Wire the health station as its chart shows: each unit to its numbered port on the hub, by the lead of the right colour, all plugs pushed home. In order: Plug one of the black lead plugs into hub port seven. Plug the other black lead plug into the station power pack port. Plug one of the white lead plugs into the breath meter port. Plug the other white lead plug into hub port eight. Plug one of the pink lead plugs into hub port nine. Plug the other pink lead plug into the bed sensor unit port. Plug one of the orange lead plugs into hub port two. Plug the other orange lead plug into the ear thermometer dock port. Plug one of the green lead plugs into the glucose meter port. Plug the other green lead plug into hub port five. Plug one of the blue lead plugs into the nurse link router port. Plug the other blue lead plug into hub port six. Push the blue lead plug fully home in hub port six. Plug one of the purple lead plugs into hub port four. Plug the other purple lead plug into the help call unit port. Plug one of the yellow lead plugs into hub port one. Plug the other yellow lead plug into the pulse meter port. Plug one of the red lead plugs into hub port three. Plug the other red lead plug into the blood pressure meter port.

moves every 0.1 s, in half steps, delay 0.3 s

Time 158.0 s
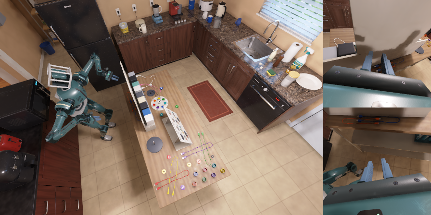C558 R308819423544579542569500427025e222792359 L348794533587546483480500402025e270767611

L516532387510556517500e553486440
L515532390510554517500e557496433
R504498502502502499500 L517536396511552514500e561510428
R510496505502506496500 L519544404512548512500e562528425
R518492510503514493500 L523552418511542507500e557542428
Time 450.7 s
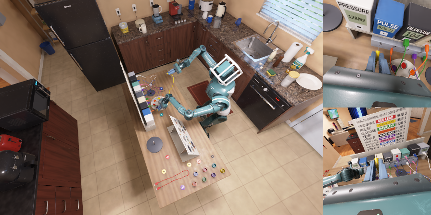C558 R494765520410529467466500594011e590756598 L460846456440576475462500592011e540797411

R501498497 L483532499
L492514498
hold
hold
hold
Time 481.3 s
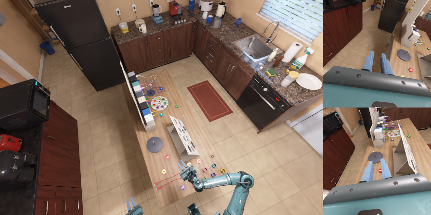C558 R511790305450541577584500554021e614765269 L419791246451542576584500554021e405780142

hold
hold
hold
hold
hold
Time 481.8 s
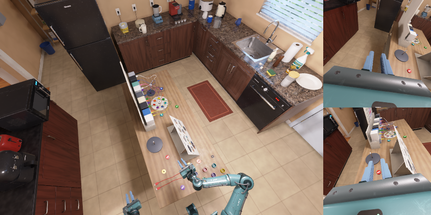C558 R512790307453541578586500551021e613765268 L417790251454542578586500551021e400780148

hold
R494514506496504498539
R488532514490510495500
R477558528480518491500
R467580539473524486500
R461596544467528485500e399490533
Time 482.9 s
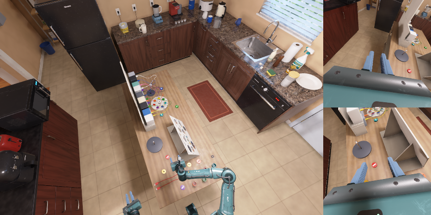C558 R500819320484571568597500523060e582765278 L417790251454542578586500551021e399780148

R459590537466528497500
R461582536468526501500
R467584530472522503500
R476594519478518502500
R486592508485512502500
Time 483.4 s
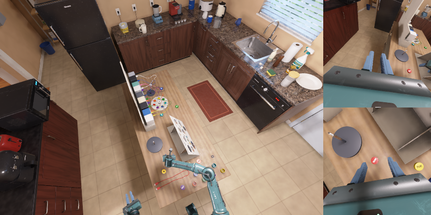C558 R488845331502591541600500495060e555781280 L417790251454542578586500551021e399780148

R496574498e483540492
R504546495e500516500
R503520498
hold
hold
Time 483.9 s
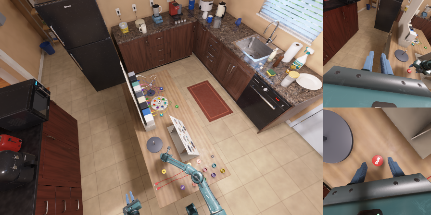C558 R485866332505596529599500486060e544795277 L417790251454542578586500551021e399780148

hold
R499514503
R496530505
R496538505
R496534505
R498526501500502500500
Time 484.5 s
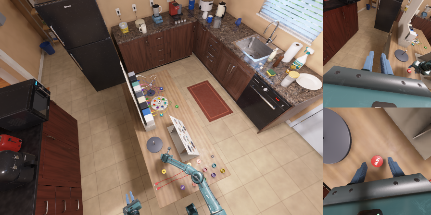C558 R485868333504596529599500486060e543798276 L417790251454542578586500551021e399780148

R500518500
hold
R500502500
R500500500500500500476
R500500500
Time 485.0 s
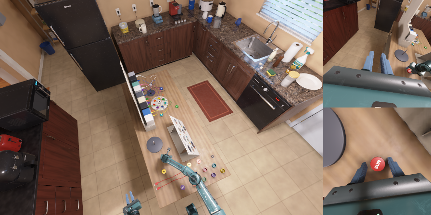C558 R484876333505596529599500485060e540802274 L417790251454542578586500551021e399780148

hold
hold
hold
hold
R500500500500500500494
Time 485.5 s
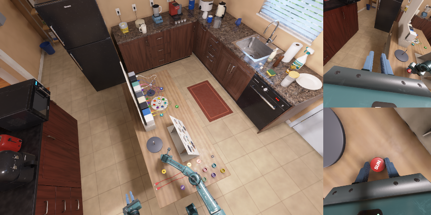C558 R484876333505596529599500485041e540803274 L417790251454542578586500551021e399780148

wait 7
R500488500500494500500
R500478500499484503500
R504482502499464503500
R508494502500446500500
R512500500500440500500e547488520
R511502498498440501500
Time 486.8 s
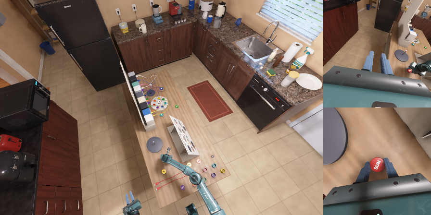C558 R484873333501596529600501495041e545800277 L417790251454542578586500551021e399780148

R509504499498446501500
R507510500499456498500
R504516500500476500500
R502518499500492500500
R500512500
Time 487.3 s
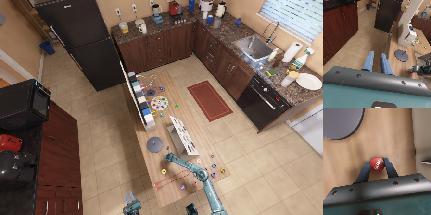C558 R487873333486596526588501547041e556799281 L417790251454542578586500551021e399780148

R500504500500500500514
R500504500500500500513
R500502500
hold
hold
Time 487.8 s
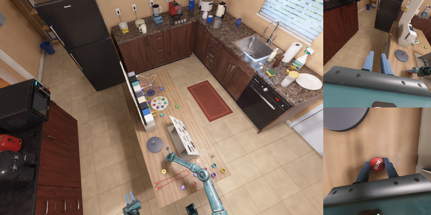C558 R487876333484596525585500553049e556801281 L417790251454542578586500551021e399780148

hold
R500496500
R500480500
R500460500
R500426500e511456507
R500402500e516446507
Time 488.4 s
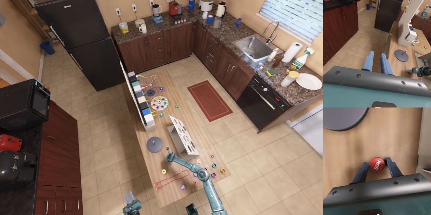C558 R487875333484596525585500553054e557800281 L417790251454542578586500551021e399780148

R500416500e511456503
R500448500e503470501
R498476501e502488499
Re502500499
hold
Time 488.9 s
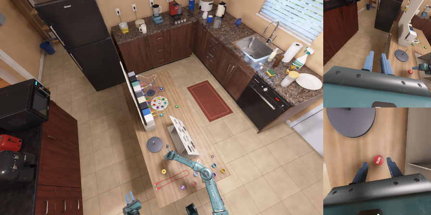C558 R487855333484596525585500553054e560789282 L417790251454542578586500551021e399780148

hold
R495500489503492501477 L500500500500498500510
R488502472504480502500 L503502501
R477504451509466506500 L505506501497494499500
R467504431511454510500 L507508503497492499500
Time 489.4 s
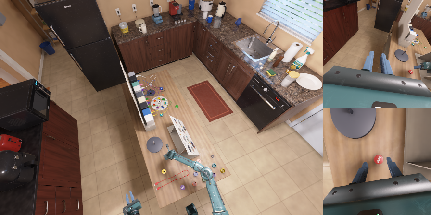C558 R487854333484596525584500554054e561789282 L417790251454542578586500551021e399780148

R463504420510446513500e537498503 L507508503499492498500
R459506413508442514500e532504502 L505510504499490498500
R459506410507440515500e524510502 L505510504497490499500
R460506412506440517500e520516502 L508510505497490499500
R459504410504440519500e515518502 L508508502497490499500
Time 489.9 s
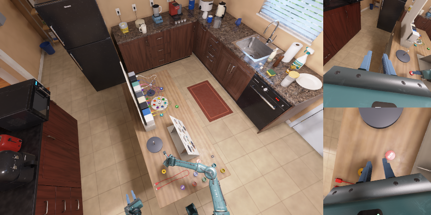C558 R479854316466591523556500583031e569789283 L419792252449544574582500557031e400779154

R461504409503442517500 L507508503499490498500
R463506408500442516500 L507510503498490497500
R463504408499442517500 L507510503496490498500
R464506405497442518500 L507510503497490499500
R469510414496446516500 L508510505499490498500
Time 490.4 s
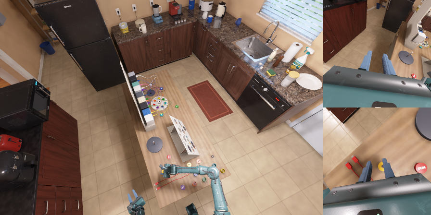C558 R468856290445583502503500600031e572795283 L420795253443546568577500564031e401777161

R476532449496462512500 L509512504498488497500
R482550483497480507500e474538492 L510514505496486498500
R492536498e485520495 L508510505
R498512501
hold
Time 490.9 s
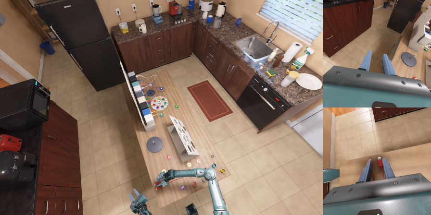C558 R460861270440575472459500591031e567807282 L423798254437549561569500572031e403777170

hold
hold
hold
R493518504
R487536506
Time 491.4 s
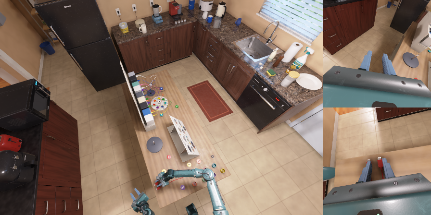C558 R459864271439574471457500590031e566808281 L423799254436549559568500574031e404776170

R488544503
R492540502500502500500
R497528502
R498518501
R501508502
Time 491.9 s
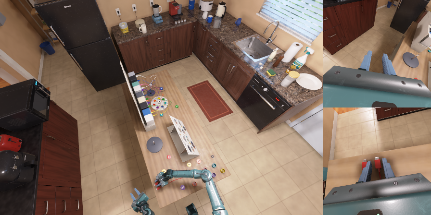C558 R457873271439574472458500591031e563813280 L423799254436549559568500574031e404776170

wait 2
R500500500
hold
R500502500
R500504500
R500506500
R500500500
hold
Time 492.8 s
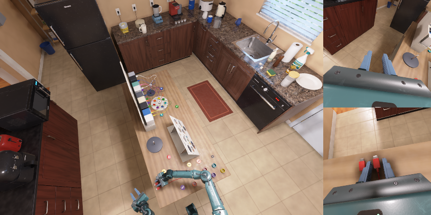C558 R457875272439574472458500591031e563815279 L423799254436549559568500574031e404776170

hold
hold
hold
hold
R500500500500500500469
R499500498
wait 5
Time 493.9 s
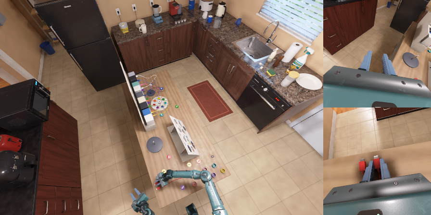C558 R457875271439574472458500591017e563815279 L423799254436549559568500574031e404776170

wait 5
R500470500
R504438502500502500500 L501504502500498500500
R521412515499508503500 L509518504499490498500
R540400527498518504500e560440518 L521536508497480495500
R557400540497526507500e580438512 L529548513494470494500e534502575
R566404547498528508500e591448503 L534558514493466492500e545492582
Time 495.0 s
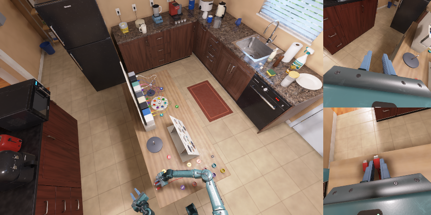C558 R459863273438574474461500592017e567809281 L424800254434550556565500576031e404777173

R570406549498530508500e593454495 L536560513495464491500e549488578
R571404548498532508500e590456487 L536562513497464490500e557486575
R571406548498530508500e585460481 L536562513497464490500e558490568
R571406551498530508500 L536560513497464490500e560498564
R571404551500532507500 L537560515498464489500e561500559
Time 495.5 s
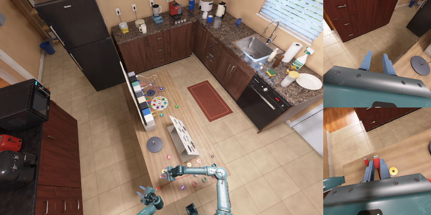C558 R477836285428569492488499599017e591794282 L433816258424557531538500592031e416775194

R572404550501532509500 L539562514498464489500e563502553
R572406550501532509500 L539562514498464489500e566508551
R573406551501532509500 L540560516501464490500e565512545
R573404551502530508500 L540562516501464490500e568516543
R572406550504530507500 L542562515501464490500e567520537
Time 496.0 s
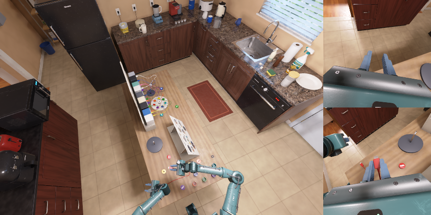C558 R497810299423562514518500598017e612785274 L443833262424565502503500600031e434776210

R573406551504532507500 L541560517503464489500e565530533
R572408550504532507500 L540560516503466489500e553546526
R565418545504528507500 L542562507504470491500e543558521
R552434536503522505500 L545566496505474492500e534556514
R529462520502512503500 L538560477502484496500e515540505
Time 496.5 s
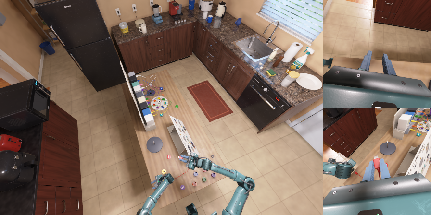C558 R518783313427556539547500588017e623781266 L455850266434571478469500595031e452784221

R509488506 L528548462e493520497
L516528472
hold
L500500500
hold
